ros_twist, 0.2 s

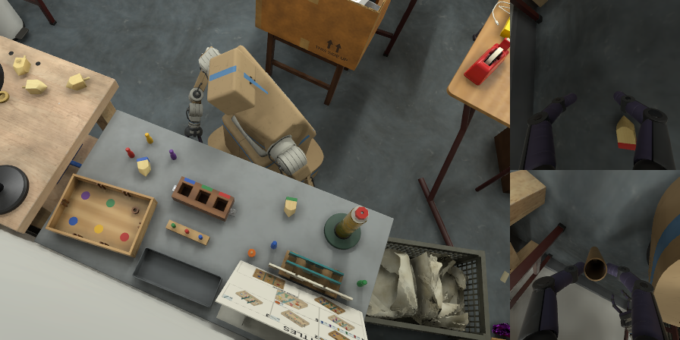R 334 -208 223, 47 40 -79, -86 41 -31, 28, tips 0 -22 145, 0 23 146. L 406 248 132, 56 -27 -79, -80 -42 -42, 56, tips 0 37 146, 0 -36 146. Base. Camera 578 650 2100, -23 -29 -93, -81 58 2

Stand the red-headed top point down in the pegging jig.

right_twist: {linear: {x: 0.000, y: 0.000, z: 0.000}, angular: {x: 0.00, y: 0.00, z: 0.00}}
right_gripper: {position: 0.013}
right_thumb: {thumb_x: 0.000, thumb_y: 0.000, thumb_z: 0.000}
right_index: {index_x: 0.000, index_y: 0.000, index_z: 0.000}
left_twist: {linear: {x: -0.064, y: 0.075, z: -0.005}, angular: {x: -0.14, y: 0.42, z: 0.08}}
left_gripper: {position: 0.039}
left_thumb: {thumb_x: 0.000, thumb_y: -0.045, thumb_z: -0.005}
left_index: {index_x: 0.000, index_y: 0.065, index_z: -0.010}
cmd_vel: {linear: {x: 0.000, y: 0.000}, angular: {z: 0.00}}
